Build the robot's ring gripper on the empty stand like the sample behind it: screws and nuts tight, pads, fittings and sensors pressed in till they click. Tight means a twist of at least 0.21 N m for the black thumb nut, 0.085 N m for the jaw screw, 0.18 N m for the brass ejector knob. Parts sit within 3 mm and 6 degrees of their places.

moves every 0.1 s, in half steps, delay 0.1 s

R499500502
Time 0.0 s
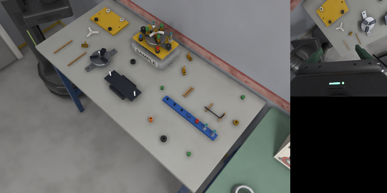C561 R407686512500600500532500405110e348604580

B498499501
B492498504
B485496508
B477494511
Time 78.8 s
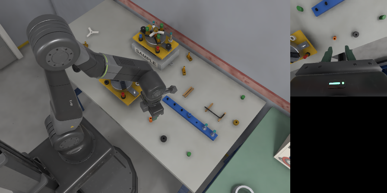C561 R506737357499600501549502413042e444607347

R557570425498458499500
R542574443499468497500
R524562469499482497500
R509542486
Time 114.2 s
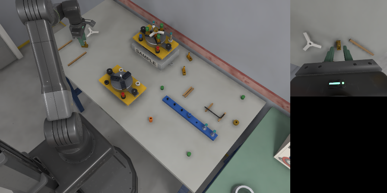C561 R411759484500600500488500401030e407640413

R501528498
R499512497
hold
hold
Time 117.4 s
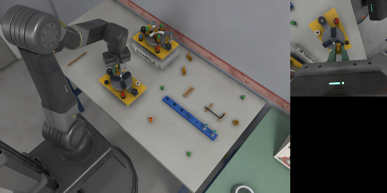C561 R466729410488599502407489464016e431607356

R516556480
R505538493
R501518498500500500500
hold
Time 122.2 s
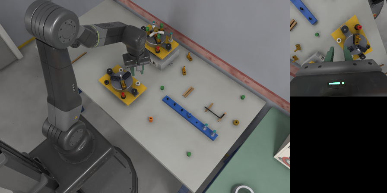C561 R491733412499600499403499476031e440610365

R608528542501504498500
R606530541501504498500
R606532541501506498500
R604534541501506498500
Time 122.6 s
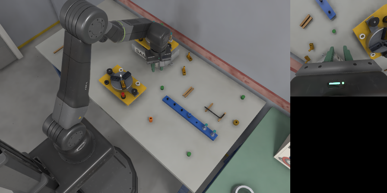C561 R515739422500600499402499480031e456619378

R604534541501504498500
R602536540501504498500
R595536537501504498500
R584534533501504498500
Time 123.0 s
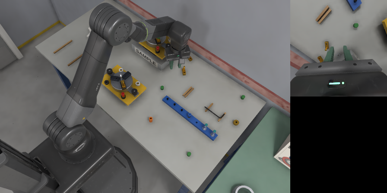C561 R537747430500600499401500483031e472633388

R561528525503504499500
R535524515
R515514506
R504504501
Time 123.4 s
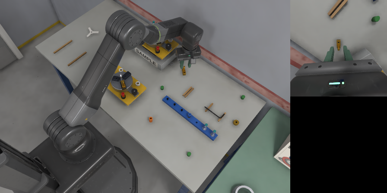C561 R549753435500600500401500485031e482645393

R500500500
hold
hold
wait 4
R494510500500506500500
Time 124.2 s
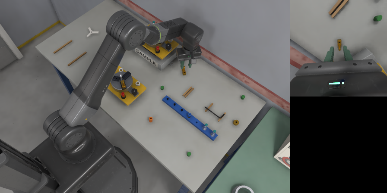C561 R549753435500600500401500485031e482646393

R491522501500512500500
R494540500498512499500
R496550499
R498542499500502500500
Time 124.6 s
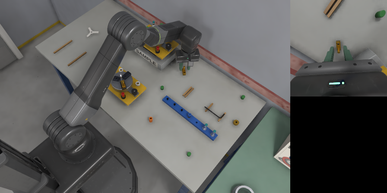C561 R548760435500600499400500492031e483648395

R498526499
R499510497
hold
hold
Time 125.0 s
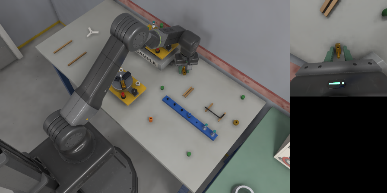C561 R548765435500600499400500492031e485651397

R500498500500500500470
hold
hold
hold
hold
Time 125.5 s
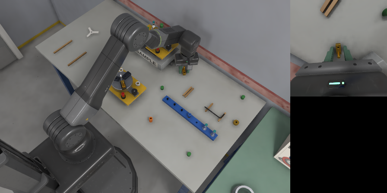C561 R549765436500600499400500492029e485651397

hold
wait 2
R492488497500498500500
R481478495501494498500
R455462488501484498500
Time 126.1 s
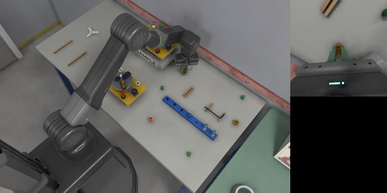C561 R548764435500600499400500492016e484650396

R428450482499472497500
R406440476499462497500
R395438474500458496500
R391436472500456496500
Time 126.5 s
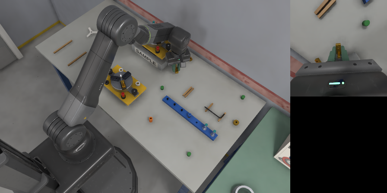C561 R534755432502600500404502473016e474637392

R389438472499456497500
R389438472499456497500
R391440472500456496500
R388442474500454496500
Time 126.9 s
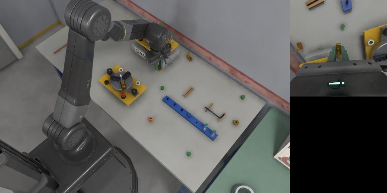C561 R511742426506600501418505444016e455621381

R386444473501454498500
R384450472501454498500
R383460472501454498500
R381480471503452497500
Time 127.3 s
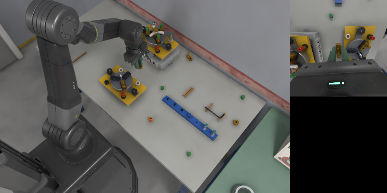C561 R487730421508600504442508419016e437610366

R384504472503454499500
R410538479503464499500
R440562489502476501500
R472558496499488502500
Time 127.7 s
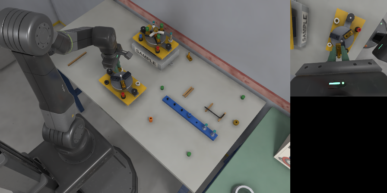C561 R464731415509599508470511405016e426606355

R490540498
R499520497
hold
hold
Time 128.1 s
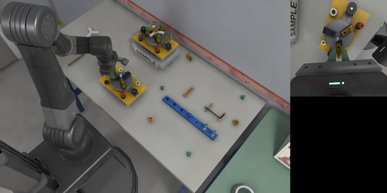C561 R460740415508599508475510404016e427608362

R500498500
hold
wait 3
R503506497503498499500
R506510496503496499500
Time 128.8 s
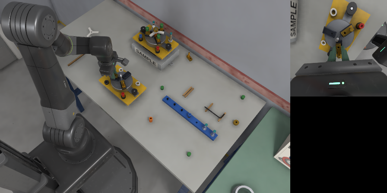C561 R460741415508599509475510404016e427608362

R503512497
R501510498
R495506496
R494504493497500501500
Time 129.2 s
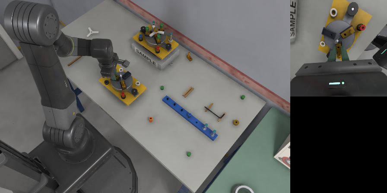C561 R461743414508599510477512403016e428608364

R495506496492500505500
R497506497488500510500
R499506497487500512500
R501504498490500509500
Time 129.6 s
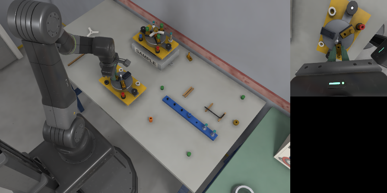C561 R460744414504600504476505403016e429609366

hold
hold
R500504500500500500510
R500504500499500502509
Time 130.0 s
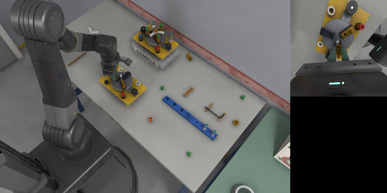C561 R460744414501600501476501403016e430610369

hold
hold
hold
R499500497
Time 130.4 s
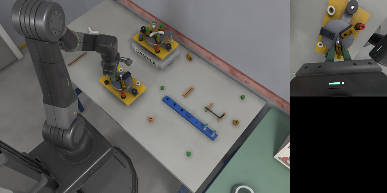C561 R460744414500600500476500403025e431610369

R499496497
R501482498
R501466498
R506446500501498498500
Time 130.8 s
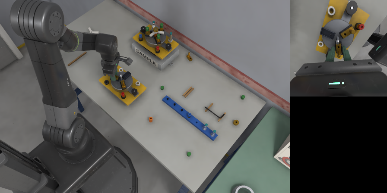C561 R460742414500600500476500403025e430610368

R517434506499494497500
R549440522500482496500
R584456539498470493500
R605472550498464493500
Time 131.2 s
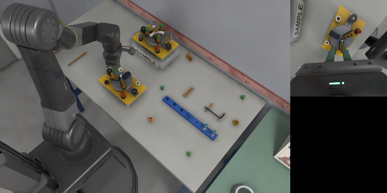C561 R468730418503600501486501401025e429607360

R613480552499460491500
R615486553502460490500
R613492552502460490500
R614496555502460490500
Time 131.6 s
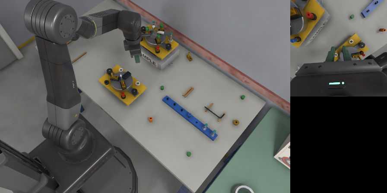C561 R492726429508600502515501401025e438611369

R614496555503458491500
R612498554503458491500
R612502554503460491500
R611508556505460491500
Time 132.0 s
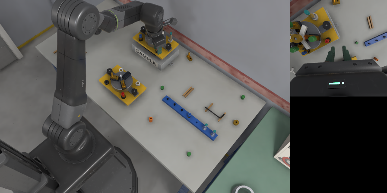C561 R516725441513599507544500410025e450618380

R611514556507460492500
R608522553507460492500
R605534551507462492500
R598550551507464492500
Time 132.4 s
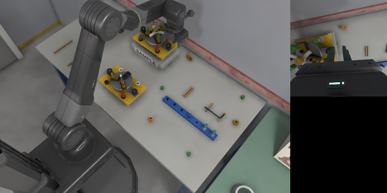C561 R540729452515598515568500427025e465630389

R587566547507468494500
R562576534506476496500
R539578521504486495500
R517560511503494497500
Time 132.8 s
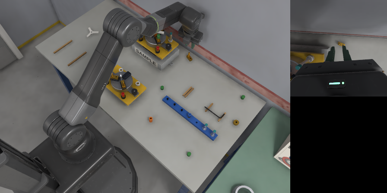C561 R557744461514597521582500443025e479647398

R504538506
R497516501
hold
hold
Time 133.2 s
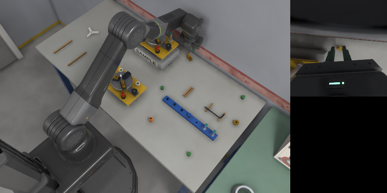C561 R558751462515596522583500444025e482652400

hold
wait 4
R497508497
R494520493
R494536493498498499500
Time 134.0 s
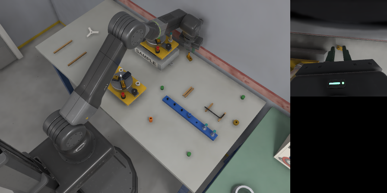C561 R558752462515596522583500444025e482653401

R495544496
R496540499
R498524499
R498510499
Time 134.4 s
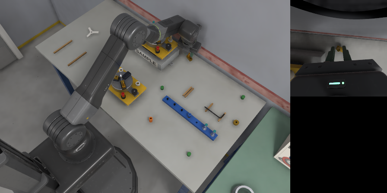C561 R557761461515597521583499445025e483656402

hold
hold
R499498497500500500476
hold
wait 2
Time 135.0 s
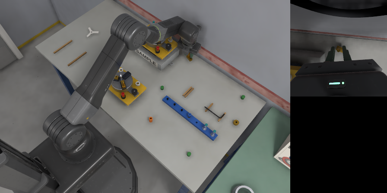C561 R557762461515597521583499445025e484657403

hold
hold
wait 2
R498480499
R498458499500502500500
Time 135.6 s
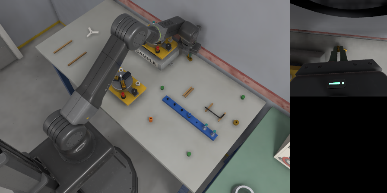C561 R557761461515597521583500445009e484657403

R491422495500504500500
R483394489500508500500
R465382480500514500500
R446388472501522498500
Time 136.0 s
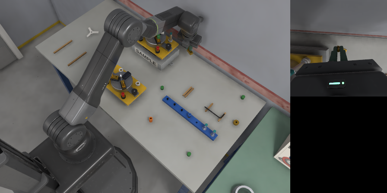C561 R555744460516597521581500441009e480648399

R425408461499534497500
R405430452499542497500
R392458447497546497500
R385480442497550497500
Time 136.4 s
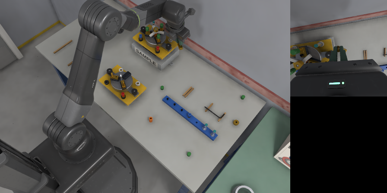C561 R538726451523596516563498422009e464630389

R384500440497552497500
R382512439497552497500
R382518439497550497500
R382522439495550496500
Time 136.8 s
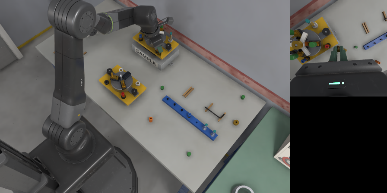C561 R513726439529596504529495404009e448618381

R382524439494550498500
R385526441496550499500
R394526446496546499500
R408526453496540500500
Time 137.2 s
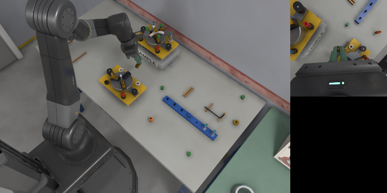C561 R488732427531595490493492401009e436614376

R435524468497528501500
R463520480499516502500
R485512490499508502500
hold
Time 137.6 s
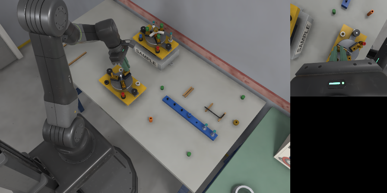C561 R476737421528594483476490404009e431613376

hold
hold
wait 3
R501506498501500498500
R501514496
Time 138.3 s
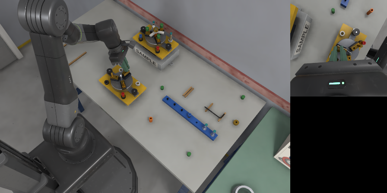C561 R476737421528594483475490404009e431613377

R501516498
R501510498
R499506502
R500504506
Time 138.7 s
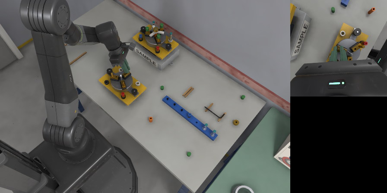C561 R476740420529594483475490404009e431614379

R500504504508500501500
R501506503518500504500
R501504498519500507500
R499504497513500505500
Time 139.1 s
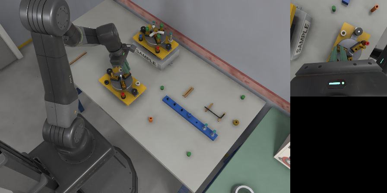C561 R476740420527596489475496403009e432614378

R499504497508500503500
hold
hold
R498504499500500500510
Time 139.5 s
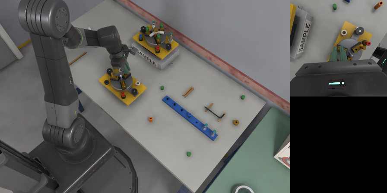C561 R476740420525597493475500403009e432612375

R498504499500500500509
hold
hold
R501498498
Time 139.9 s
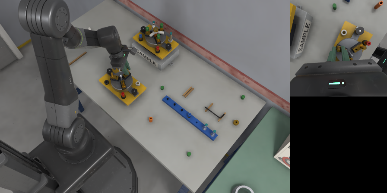C561 R476741420525596493475500403018e432613375

R501486498
R501472498
R507462494501498503500
R520462486501498503505
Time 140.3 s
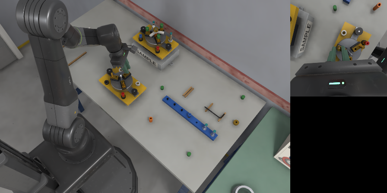C561 R477737420525597493475500403018e431612373

R549478471502496507500
R574498457502492511500
R590514448503490514500
R595520445503490514500
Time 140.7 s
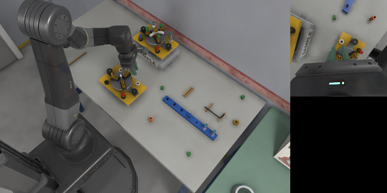C561 R488734413519598496480500402023e435610367

R595524445501490513500
R593528445501490513500
R592534447501490513500
R590538448502490511500
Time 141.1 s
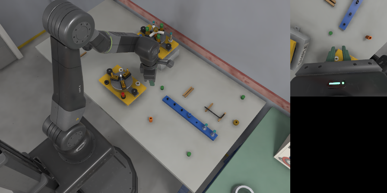C561 R509740402508600499487500401023e449613368

R574542455501492509500
R556542463500494506500
R534536478500496504500
R514526490
